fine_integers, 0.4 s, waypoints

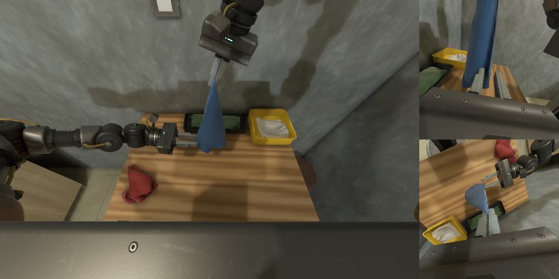R 461 -11 385, -1 29 -96, 21 94 28, 2. L 416 55 176, -6 -100 -7, -100 6 0, 22. Base. Head 0 55. Camera 122 0 603, 57 0 -82, 0 -100 0
46105,-1072,38517,-3263,-30531,-4541,192,41600,5542,17637,12115,-12881,11293,2228,0,0,0,6,9609

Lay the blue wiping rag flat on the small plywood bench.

46111,-1084,38524,-3248,-30532,-4542,168,41554,5547,17679,12119,-12881,11293,1228,16,0,0,13,9607
